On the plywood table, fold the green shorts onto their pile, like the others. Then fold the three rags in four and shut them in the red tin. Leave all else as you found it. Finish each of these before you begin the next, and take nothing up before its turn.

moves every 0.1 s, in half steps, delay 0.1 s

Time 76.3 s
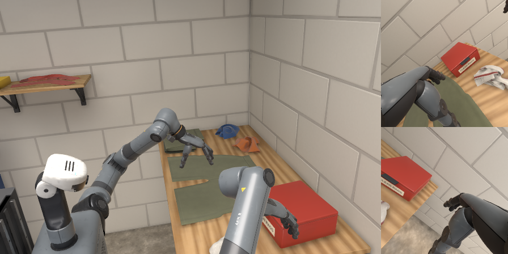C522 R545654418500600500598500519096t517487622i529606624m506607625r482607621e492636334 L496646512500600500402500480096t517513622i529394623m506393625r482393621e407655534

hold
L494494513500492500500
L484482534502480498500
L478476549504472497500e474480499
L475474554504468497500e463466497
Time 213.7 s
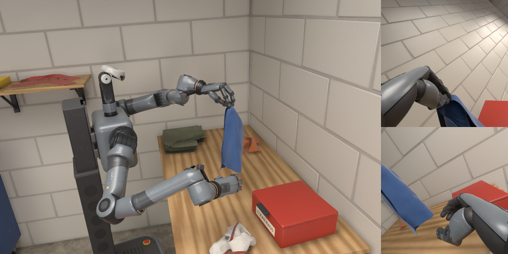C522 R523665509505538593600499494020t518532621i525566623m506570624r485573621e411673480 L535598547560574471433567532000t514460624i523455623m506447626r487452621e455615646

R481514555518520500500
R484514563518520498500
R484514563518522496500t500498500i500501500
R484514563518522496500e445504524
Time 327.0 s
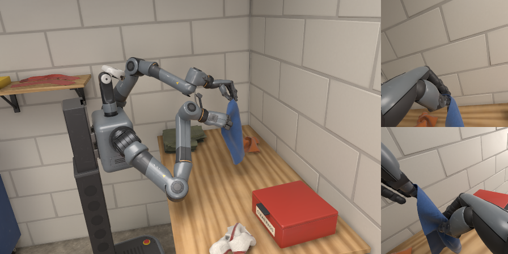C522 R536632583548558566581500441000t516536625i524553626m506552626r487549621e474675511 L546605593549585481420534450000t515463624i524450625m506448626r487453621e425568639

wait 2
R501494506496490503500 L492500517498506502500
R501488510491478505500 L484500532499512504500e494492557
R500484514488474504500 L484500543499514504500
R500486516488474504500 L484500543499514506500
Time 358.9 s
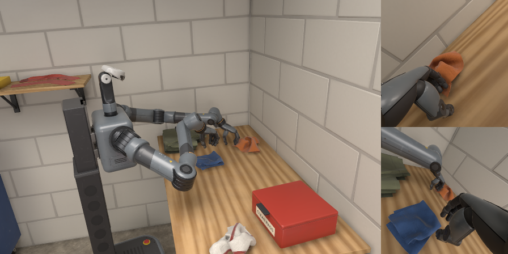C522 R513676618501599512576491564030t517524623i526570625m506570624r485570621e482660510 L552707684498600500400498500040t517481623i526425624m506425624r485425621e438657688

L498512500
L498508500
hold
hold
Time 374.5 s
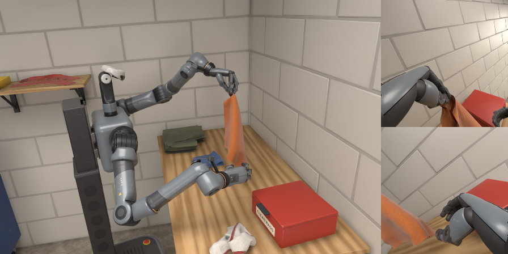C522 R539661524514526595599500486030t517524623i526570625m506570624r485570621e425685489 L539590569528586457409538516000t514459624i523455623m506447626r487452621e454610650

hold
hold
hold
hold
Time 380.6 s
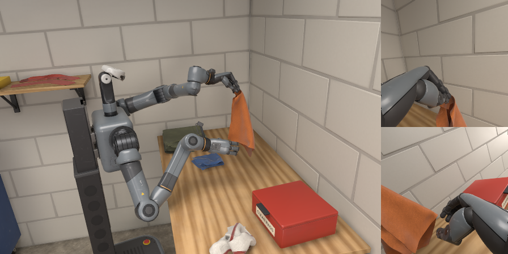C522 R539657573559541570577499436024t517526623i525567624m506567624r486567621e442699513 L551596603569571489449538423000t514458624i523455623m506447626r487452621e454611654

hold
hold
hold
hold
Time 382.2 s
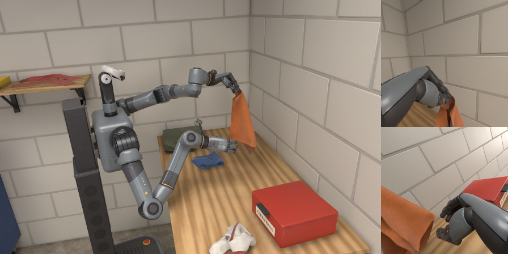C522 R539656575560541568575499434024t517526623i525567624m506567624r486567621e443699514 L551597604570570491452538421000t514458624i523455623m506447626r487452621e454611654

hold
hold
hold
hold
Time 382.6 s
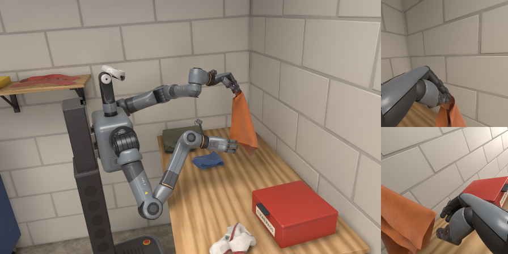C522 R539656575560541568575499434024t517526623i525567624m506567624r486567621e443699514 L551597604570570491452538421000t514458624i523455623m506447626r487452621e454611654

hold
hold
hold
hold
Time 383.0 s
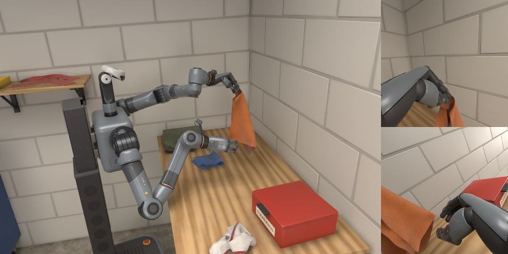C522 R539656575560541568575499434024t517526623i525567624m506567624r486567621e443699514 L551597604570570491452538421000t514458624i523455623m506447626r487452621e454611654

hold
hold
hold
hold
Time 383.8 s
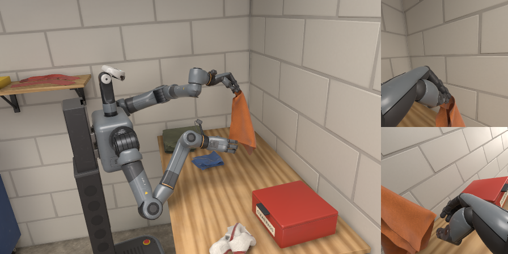C522 R539656575560541568575499434024t517526623i525567624m506567624r486567621e443699514 L551597604570570491452538421000t514458624i523455623m506447626r487452621e454611654

hold
hold
hold
hold
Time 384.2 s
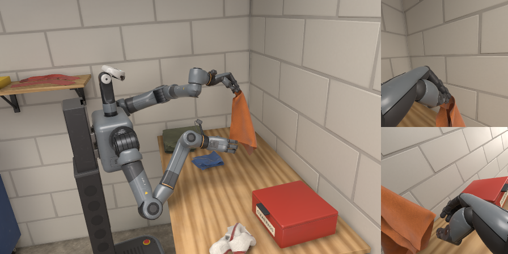C522 R539656575560541568575499434024t517526623i525567624m506567624r486567621e443699514 L551597604570570491452538421000t514458624i523455623m506447626r487452621e454611654

hold
hold
hold
hold
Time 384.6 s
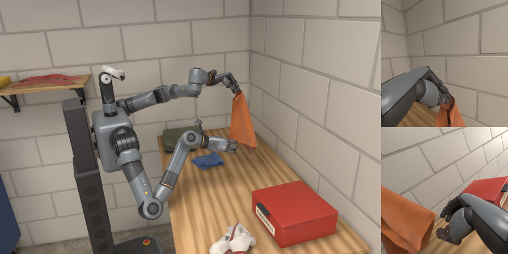C522 R539656575560541568575499434024t517526623i525567624m506567624r486567621e443699514 L551597604570570491452538421000t514458624i523455623m506447626r487452621e454611654

hold
hold
hold
hold
Re504488481
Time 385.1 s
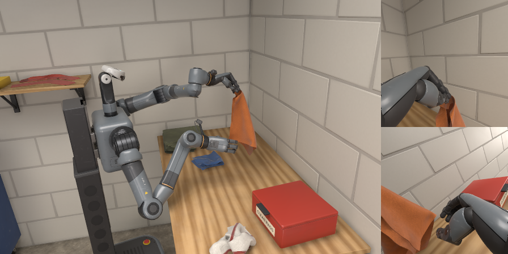C522 R539656575560541568575499434024t517526623i525567624m506567624r486567621e443699514 L551597604570570491452538421000t514458624i523455623m506447626r487452621e454611654

R500498500e510472456
Re515462444
Re516456441
Re517452443
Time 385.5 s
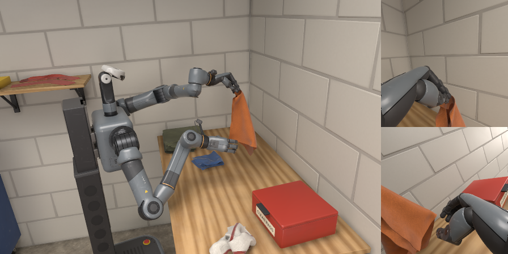C522 R539656575561541568575499434024t517526623i525567624m506567624r486567621e445692504 L551597604570570491452538421000t514458624i523455623m506447626r487452621e454611654

Re515452448
Re510466466
L500498500
hold
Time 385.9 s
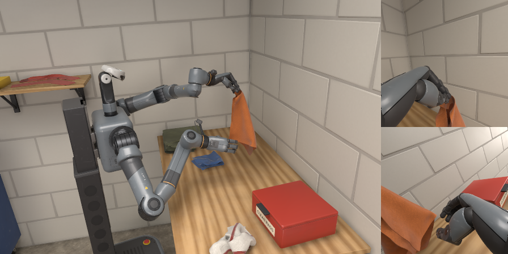C522 R539656575560541568575500434024t517526623i525567624m506567624r486567621e447685496 L551597604570570491452538421000t514458624i523455623m506447626r487452621e454611654

hold
hold
R499498504 L498500502498498500500
R496496517500504500500 L501502508497490496500
R492494533502510500500 L502504514497482494500
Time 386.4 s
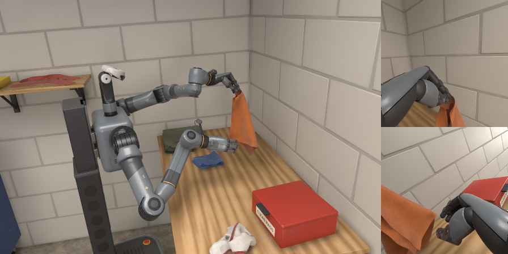C522 R538656577561541568574500433024t517526623i525567624m506567624r486567621e449685498 L551597605571570492454538419000t514458624i523455623m506447626r487452621e454611653

R491494540500514500500 L504504518497478494500
R491492542500514500500e550502544 L504504518495478495500
R491492542500514500500e551500546 L502506518495478493500
R493492539500514502500e545502550 L502504518497478492500
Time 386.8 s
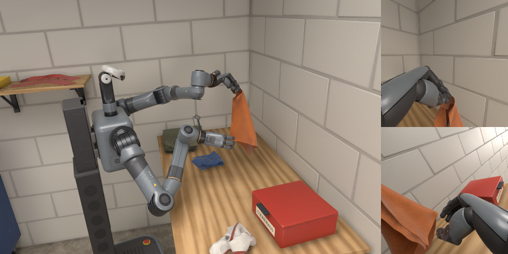C522 R537654585568541561567500425024t517526623i525567624m506567624r486567621e459686507 L552598609575566502470537412000t514458624i523455623m506447626r487452621e454612649

R491492542500514502500e542502555 L502504518497478494500
R491492542500514500500 L502504518497478494500
R491492542500514500500 L504506516497478492500
R493492537500512500500 L504504516497480494500
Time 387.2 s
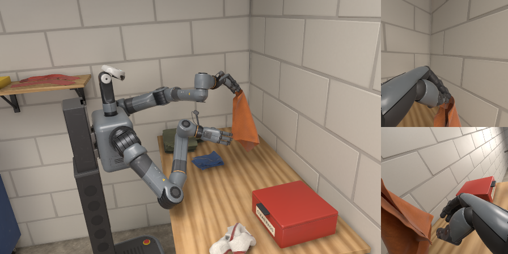C522 R535653594574541553558500419024t517526623i525567624m506567624r486567621e468687520 L553598613577562513486536408000t514458624i523455623m506447626r487452621e454612644

R495496523 L501502510497488496500
R499498508500502500500
L498500498500498500500
hold
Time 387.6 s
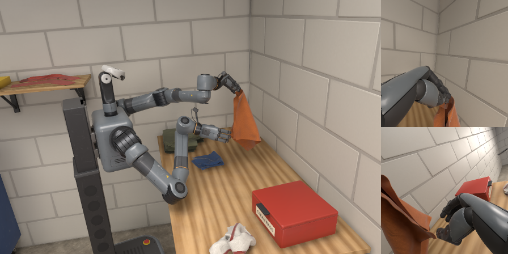C522 R535652597576541551556500417024t517526623i525567624m506567624r486567621e470687524 L553599615577561517492535407000t514458624i523455623m506447626r487452621e454612642

hold
hold
R498500500
hold
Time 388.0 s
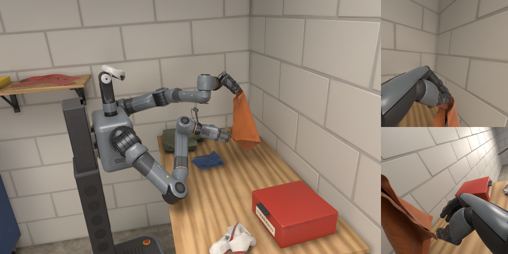C522 R535652597576541551556500417024t517526623i525567624m506567624r486567621e470687524 L553599614577562517492535407000t514458624i523455623m506447626r487452621e454612642

hold
hold
hold
hold
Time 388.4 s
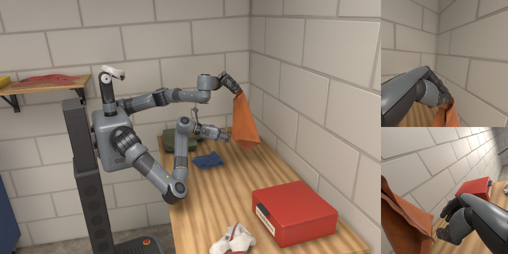C522 R535652597576541551556500417024t517526623i525567624m506567624r486567621e470687524 L553599614577562517492535407000t514458624i523455623m506447626r487452621e454612642

hold
hold
hold
hold
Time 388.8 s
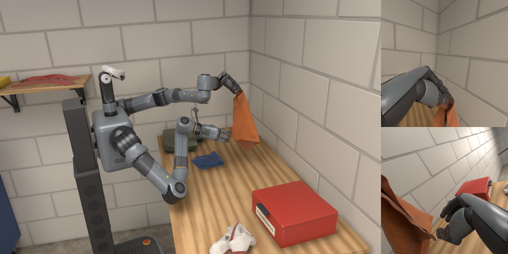C522 R535652597576541551556500417024t517526623i525567624m506567624r486567621e470687524 L553599614577562517492535407000t514458624i523455623m506447626r487452621e454612642

hold
hold
hold
hold
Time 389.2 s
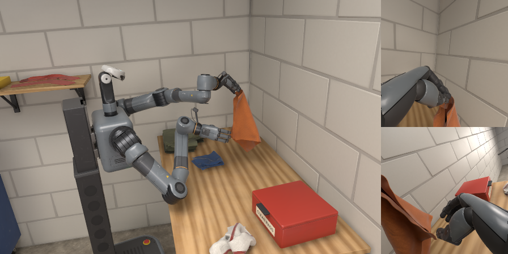C522 R535652597576541551556500417024t517526623i525567624m506567624r486567621e470687524 L553599614577562517492535407000t514458624i523455623m506447626r487452621e454612642

hold
hold
hold
hold
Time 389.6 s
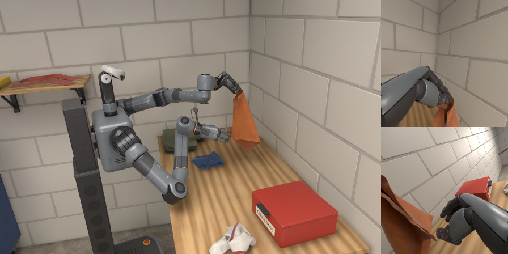C522 R535652597576541551556500417024t517526623i525567624m506567624r486567621e470687524 L553599614577562517492535407000t514458624i523455623m506447626r487452621e454612642

hold
hold
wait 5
R502500498500498500500
R509508495502492498500
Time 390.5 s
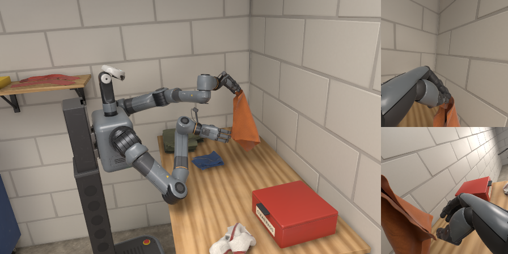C522 R535652597576541551556500417024t517526623i525567624m506567624r486567621e470687524 L553599614577562517492535407000t514458624i523455623m506447626r487452621e454612642

R517516490503484496500
R520518487505480495500e470498441
R518518487505478495500
R518518487505478493500
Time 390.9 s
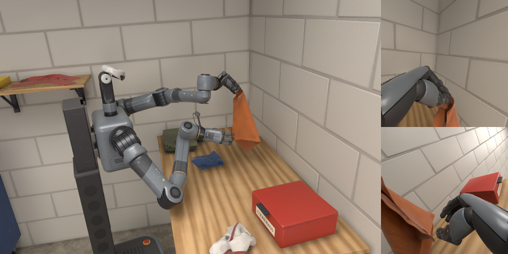C522 R539656595569537562567501426024t517526623i525567624m506567624r486567621e464687513 L553599614577562517492535407000t514458624i523455623m506447626r487452621e454612642

R521518489505480493500
R521518489505480495500
R519518489503480496500
R511510492
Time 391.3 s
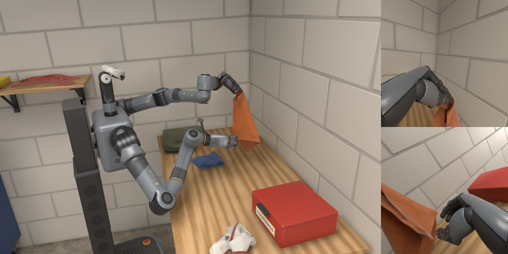C522 R543660593560532574578500437024t517526623i525567624m506567624r486567621e456686504 L553599614577562517492535407000t514458624i523455623m506447626r487452621e454612642

R503502496502496498500
R500500500
hold
hold
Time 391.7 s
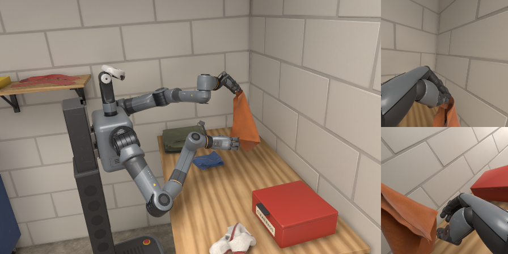C522 R543660592559531575579500438024t517526623i525567624m506567624r486567621e455686503 L553599614577562517492535407000t514458624i523455623m506447626r487452621e454612642

hold
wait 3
R505494505502508500500t500496500i500504500m500504500r500504500e516502516
R512488513502518498500t500495500i500505500m500505500r500505500e529506534
R516486516502520498500
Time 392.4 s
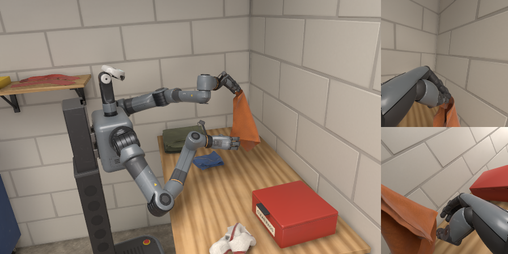C522 R545659593563530571575500434030t517524623i526570624m506570624r485570621e458686506 L553599614577562517492535407000t514458624i523455623m506447626r487452621e454612642

R516488516504520497500
R514488514504520497500
R512488515503520496500
R507490521
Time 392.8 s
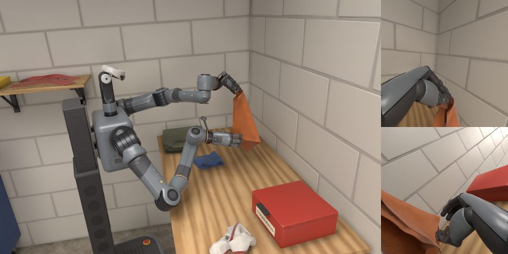C522 R549656596574527562564500423034t517522623i526572624m506572624r485572621e464688516 L553599614577562517492535407000t514458624i523455623m506447626r487452621e454612642

R502494530
R500496532
R496500533e516498526
R496500533e515498524
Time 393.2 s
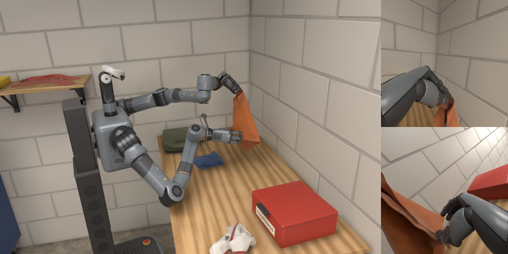C522 R549655603575526561563500422034t517522623i526572624m506572624r485572621e467688523 L553599614577562517492535407000t514458624i523455623m506447626r487452621e454612642

R496500529e511498523
R498500516
hold
hold
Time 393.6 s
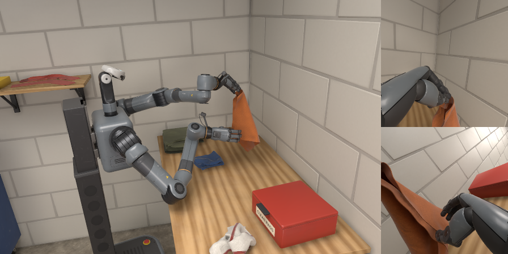C522 R548655607575526561563500422034t517522623i526572624m506572624r485572621e469688526 L553599614577562517492535407000t514458624i523455623m506447626r487452621e454612642

hold
hold
hold
hold
hold
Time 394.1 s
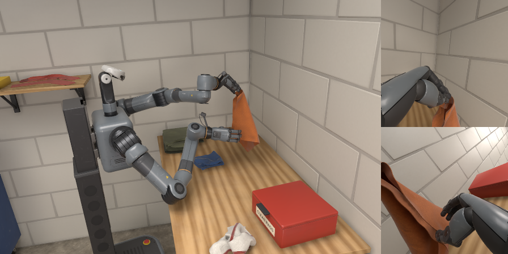C522 R548655607575526561563500422034t517522623i526572624m506572624r485572621e469688526 L553599614577562517492535407000t514458624i523455623m506447626r487452621e454612642

hold
hold
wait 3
R499502510
R501502520
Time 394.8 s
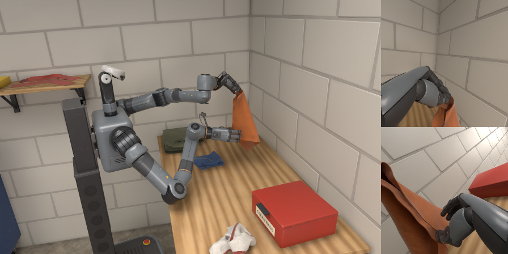C522 R548655607575526561563500422034t517522623i526572624m506572624r485572621e469688526 L553599614577562517492535407000t514458624i523455623m506447626r487452621e454612642

R505504522
R512506517
R518512512
R519516506
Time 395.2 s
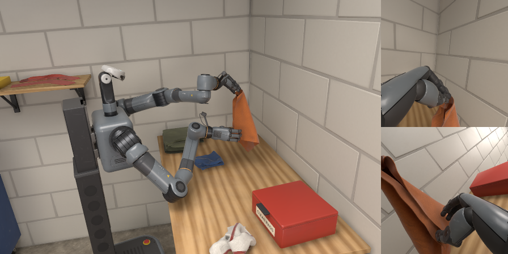C522 R550657611575526561563500422034t517522623i526572624m506572624r485572621e470688530 L553599614577562517492535407000t514458624i523455623m506447626r487452621e454612642

R516520500
R514522496e499498492
R510514497
hold
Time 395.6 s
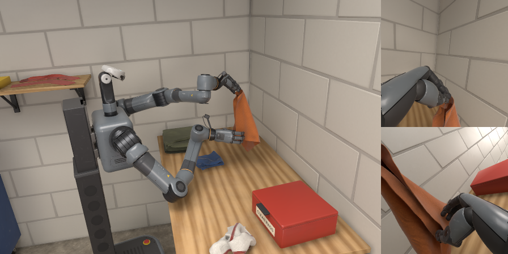C522 R554661611575526561563500422034t517522623i526572624m506572624r485572621e470688529 L553599614577562517492535407000t514458624i523455623m506447626r487452621e454612642

hold
R498500500
hold
hold
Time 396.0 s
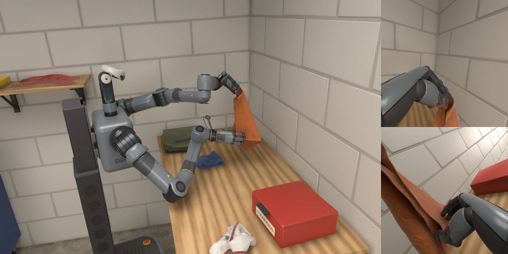C522 R554661611575526561563500422034t517522623i526572624m506572624r485572621e470688528 L553599614577562517492535407000t514458624i523455623m506447626r487452621e454612642

hold
hold
hold
hold
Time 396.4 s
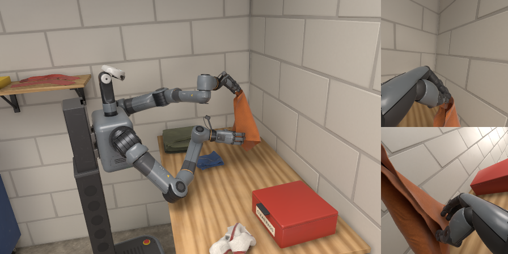C522 R554661611575526561563500422034t517522623i526572624m506572624r485572621e470688528 L553599614577562517492535407000t514458624i523455623m506447626r487452621e454612642

hold
hold
hold
hold
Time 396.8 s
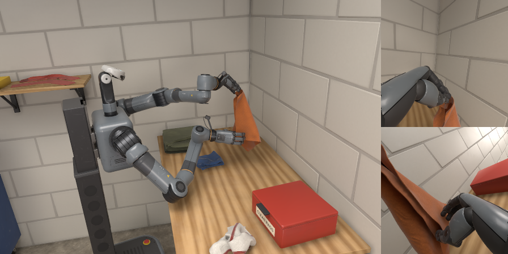C522 R554661611575526561563500422034t517522623i526572624m506572624r485572621e470688528 L553599614577562517492535407000t514458624i523455623m506447626r487452621e454612642

hold
hold
hold
hold
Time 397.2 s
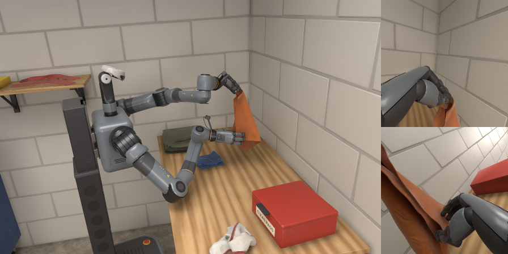C522 R554661611575526561563500422034t517522623i526572624m506572624r485572621e470688528 L553599614577562517492535407000t514458624i523455623m506447626r487452621e454612642

Rt500503500i500498500m500497500r500496500
R502500502t500504500i500497500m500496500r500495500
R504500503m500496500
R504500503t500503500i500497500m500496500r500495500
Rt500503500i500497500m500496500r500495500
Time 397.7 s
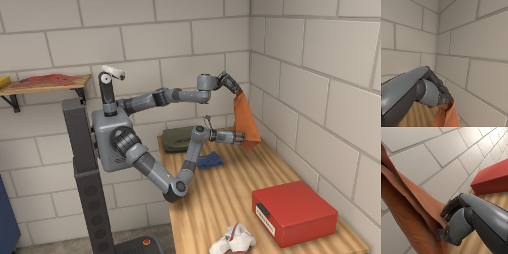C522 R555661611575526561563500422027t517525623i526569624m506568624r486568621e470688529 L553599614577562517492535407000t514458624i523455623m506447626r487452621e454612642

R502500502m500496500r500495500
Rt500503500i500497500m500495500r500495500
Rt500503500i500497500m500495500r500495500
Rm500495500r500495500
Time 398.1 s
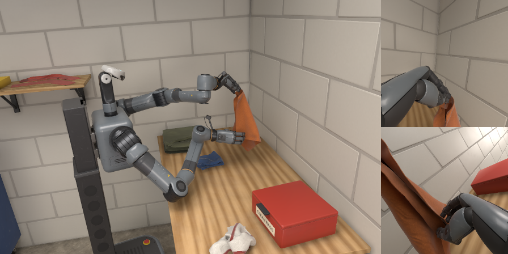C522 R555661611575526561563500422020t517528623i525566624m506563624r486561621e470688529 L553599614577562517492535407000t514458624i523455623m506447626r487452621e454612642

Rt499503500i500497500m500495500r500495500
Rt499503500i500497500m500495500r500495500
Rt500504500i500497500m500495500r500495500
Rt500504500i500497500m500495500r500495500
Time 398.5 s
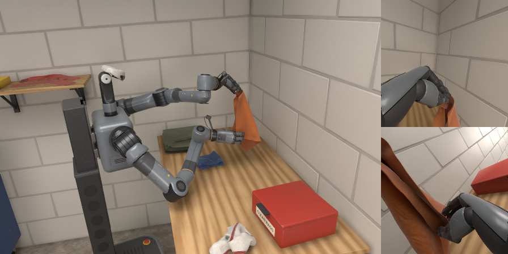C522 R555661611575526561563500422012t517531623i525562624m506557625r487555621e470688529 L553599614577562517492535407000t514458624i523455623m506447626r487452621e454612642

Rt500504500i500497500m500495500r500495500
Rt500504500i500497500m500495500r500495500
Rt500504500i500496500m500495500r500496500
Rt500504500m500496500
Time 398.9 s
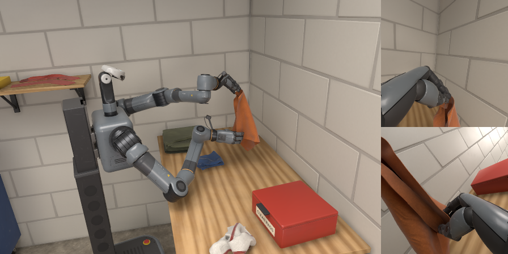C522 R555661611575526561563500422003t517536623i525559624m506551625r487549621e470688529 L553599614577562517492535407000t514458624i523455623m506447626r487452621e454612642

Rt500505500i500496500
Rt500506500i500496500
Rt500504500i500495500
Rt500502499i499494500
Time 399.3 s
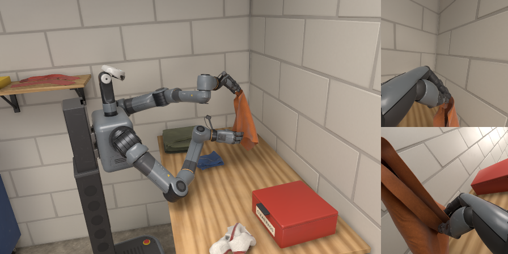C522 R555661611575526561563500422001t516536625i524557625m506551626r487548621e470688529 L553599614577562517492535407000t514458624i523455623m506447626r487452621e454612642

Ri499493499
Ri499492498
Rt502518495i499492497m500494497
Rt504533487i499485493m500490495
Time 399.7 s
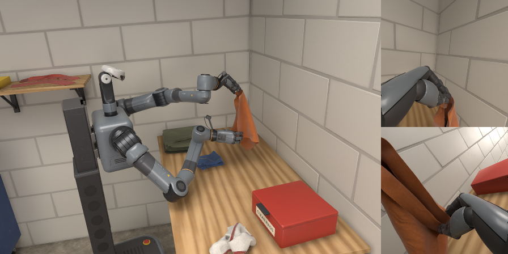C522 R555661611575526561563500422001t516533625i524552625m506550626r487548621e470688529 L553599614577562517492535407000t514458624i523455623m506447626r487452621e454612642

Rt507545477i498478488m500486492
Rt507545476i498477487m500485491
hold
hold
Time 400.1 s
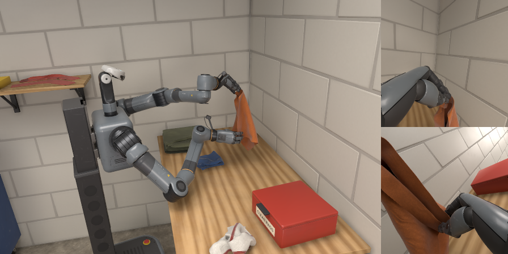C522 R555661611575526561563500422000t516537624i524553625m506552627r487548621e470688529 L553599614577562517492535407000t514458624i523455623m506447626r487452621e454612642

hold
hold
hold
hold
hold
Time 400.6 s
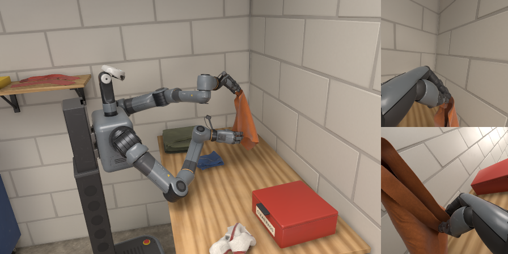C522 R555661611575526561563500422000t516537624i524553625m506552627r487548621e470688529 L553599614577562517492535407000t514458624i523455623m506447626r487452621e454612642

hold
hold
hold
hold
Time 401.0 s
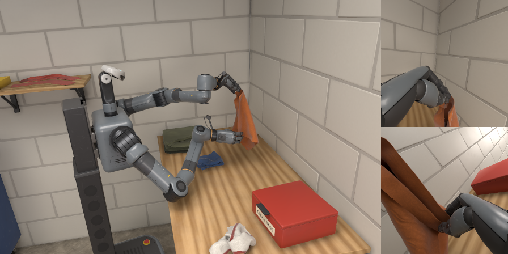C522 R555661611575526561563500422000t516537624i524553625m506552627r487548621e470688529 L553599614577562517492535407000t514458624i523455623m506447626r487452621e454612642

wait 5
R498496486500496502500
R496492472498492502500
R495488464498490502500
R495490464498490502500
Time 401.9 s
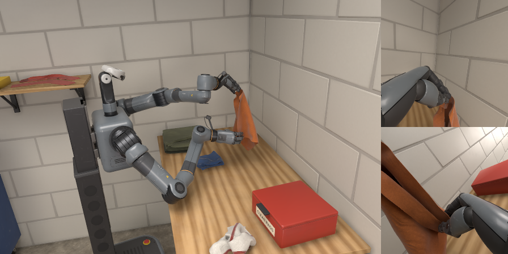C522 R554660607572528564567500426000t516537624i524553625m506552627r487548621e469688524 L553599614577562517492535407000t514458624i523455623m506447626r487452621e454612642

R495490466498490502500e490488453
R496490470498490502500
R497494480498494500500
Ri498475487 L500500500
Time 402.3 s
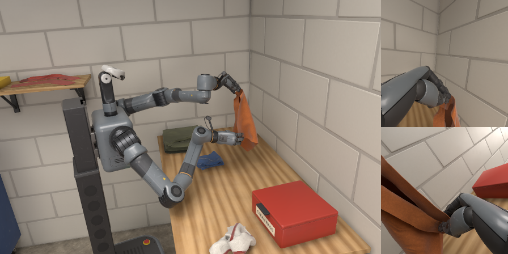C522 R553658601567529568571500430000t516538624i524554625m506552627r487548621e466686516 L553599614577562517492535407000t514458624i523455623m506447626r487452621e454612642

hold
hold
R500500500
hold
